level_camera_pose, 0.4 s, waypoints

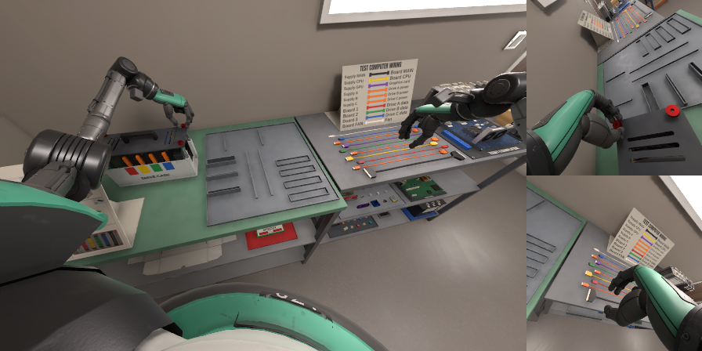R 433 335 418, 1 100 -1, 2 1 100, 28, tips 15 25 124, 24 68 125, 7 68 125, -10 40 66, -21 39 60. L -309 389 586, -2 100 1, -89 -1 -45, 13, tips 18 -29 124, 24 -55 125, 6 -59 125, -10 -42 56, -22 -41 51. Base. Head 17 49. Camera 571, -1 77 64, 100 1 0
R608584354501600499502501600028t500500500i500500500m500500500r500500500l500500500 L423597397498600501411499455013t500500500i500500500m500500500r500500500l500500500 B500500500 E500500

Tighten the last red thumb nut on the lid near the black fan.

R608584355i500499500 L423597397498600500462499407026t497505499i500489500m500494500r500500503l500500503 E500499
